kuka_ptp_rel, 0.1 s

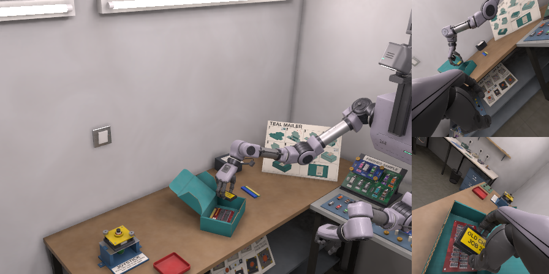R joints 44 19 62 31 -73 -27, 683 -402 122, 2 1 -100, 95 31 2, 45, tips 15 16 124, 23 76 126, 5 76 126, -12 42 56, -28 39 51. L joints 34 -4 84 46 -107 -68, 557 97 117, 1 -17 -99, -3 98 -17, 22, tips 15 -21 124, 23 -72 125, 5 -44 74, -11 -40 66, -27 -38 59. Torso joints 539. Base. Camera 1611 920 1119, -48 -78 -40, -86 51 2

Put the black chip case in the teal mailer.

R: PTP_REL {A1 -0.36, A2 -0.34, A3 -1.61, A4 0.03, A5 1.79, A6 -0.81}
R: GRIP(30.4)
L: PTP_REL {A1 -0.03, A2 0.05, A3 0.07, A4 0.04, A5 -0.04, A6 0.02}
L: GRIP(21.4)
